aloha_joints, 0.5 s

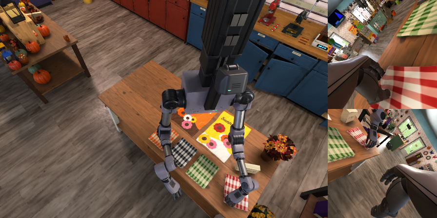R joints 1 7 116 28 -83 -53, 470 -243 203, 21 -15 -97, 57 82 0, 68, tips 15 5 124, 24 88 125, 5 88 125, -14 88 122, -37 88 109. L joints 21 2 60 41 -64 -89, 535 193 20, 18 1 -98, -31 95 -4, 33, tips 15 -23 124, 23 -71 125, 5 -71 125, -13 -70 122, -33 -69 110. Torso joints 598. Base. Camera 679 -320 1494, -56 5 -83, 8 100 0
[0.358, 0.042, 1.052, 0.721, -1.119, -1.546, 0.34, 0.015, -0.023, 0.124, 0.023, -0.071, 0.125, 0.005, -0.071, 0.125, -0.013, -0.070, 0.122, -0.033, -0.069, 0.110, 0.024, 0.115, 2.026, 0.484, -1.447, -0.924, 0.71, 0.015, 0.005, 0.124, 0.024, 0.088, 0.125, 0.005, 0.088, 0.125, -0.014, 0.088, 0.122, -0.037, 0.088, 0.109, 0.598, 0.000, 0.000, 0.000]

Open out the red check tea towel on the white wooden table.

[0.359, 0.035, 1.052, 0.704, -1.116, -1.541, 0.43, 0.015, -0.019, 0.124, 0.023, -0.075, 0.125, 0.005, -0.075, 0.125, -0.013, -0.075, 0.122, -0.034, -0.076, 0.110, 0.024, 0.114, 2.026, 0.484, -1.447, -0.924, 0.71, 0.015, 0.004, 0.124, 0.024, 0.088, 0.125, 0.005, 0.089, 0.125, -0.015, 0.088, 0.121, -0.037, 0.088, 0.109, 0.598, 0.000, 0.000, 0.000]
